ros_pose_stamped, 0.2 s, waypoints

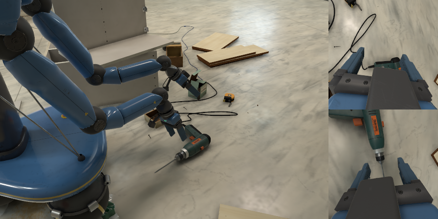R 561 -5 157, 32 -11 -94, 42 -87 25, 72. L 707 202 257, 66 -7 -75, 5 -99 14, 94. Camera 292 -892 921, 19 81 -56, 97 -25 -4
right_pose: {position: {x: 0.5609, y: -0.0049, z: 0.1570}, orientation: {x: 0.957, y: 0.234, z: 0.144, w: 0.094}}
right_gripper: {position: 0.0720}
left_pose: {position: {x: 0.7074, y: 0.2019, z: 0.2568}, orientation: {x: 0.934, y: 0.050, z: 0.350, w: 0.057}}
left_gripper: {position: 0.0940}

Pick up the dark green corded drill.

right_pose: {position: {x: 0.5609, y: -0.0049, z: 0.1357}, orientation: {x: 0.957, y: 0.234, z: 0.144, w: 0.094}}
left_pose: {position: {x: 0.7075, y: 0.2019, z: 0.2364}, orientation: {x: 0.934, y: 0.050, z: 0.350, w: 0.057}}
